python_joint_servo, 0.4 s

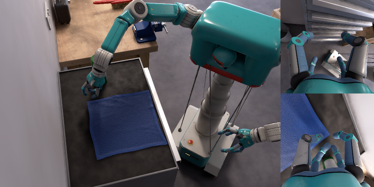R joints 107 61 -121 60 111 -60 137, 635 -479 1043, 31 -20 -93, -55 -84 0, 33, tips 0 -23 123, 28 0 123, 0 23 123, 2 0 108. L joints 63 66 -64 104 -73 41 -51, 507 162 970, 24 -70 -67, -10 -70 70, 91, tips 0 52 123, 52 0 123, 0 -52 123, -52 0 123. Torso joints 445. Camera 1237 147 2109, -53 -31 -79, -51 86 0
right.servo_j([1.870, 1.072, -2.119, 1.049, 1.943, -1.043, 2.384])
right.gripper.move(0.033)
right.move_thumb(0.000, -0.023, 0.123)
right.move_index(0.028, 0.000, 0.123)
right.move_middle(0.000, 0.023, 0.123)
right.move_ring(0.002, 0.000, 0.108)
left.servo_j([1.095, 1.152, -1.119, 1.814, -1.266, 0.710, -0.892])
left.gripper.move(0.091)
left.move_thumb(0.000, 0.052, 0.123)
left.move_index(0.052, 0.000, 0.123)
left.move_middle(0.000, -0.052, 0.123)
left.move_ring(-0.052, 0.000, 0.123)
torso.move(0.445)

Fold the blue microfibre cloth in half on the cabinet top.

right.servo_j([1.781, 1.034, -2.103, 0.997, 1.933, -0.988, 2.389])
right.move_index(0.029, 0.000, 0.123)
right.move_ring(0.013, 0.000, 0.096)
left.move_ring(-0.051, 0.000, 0.123)
